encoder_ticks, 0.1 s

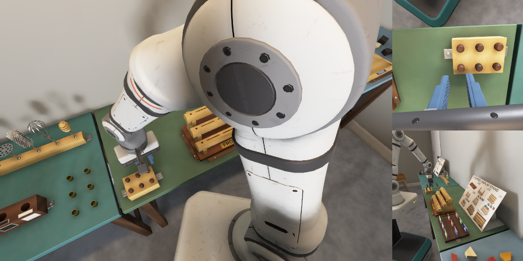R joints -68 15 127 0 37 27, 211 367 105, 0 0 -100, -65 76 0, 26. Torso joints 435. Camera -8 163 673, 54 10 -83, 18 -98 0
1279,2224,3497,2049,2472,2355,26,435

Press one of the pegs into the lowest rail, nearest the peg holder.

1268,2258,3505,2046,2430,2397,26,435
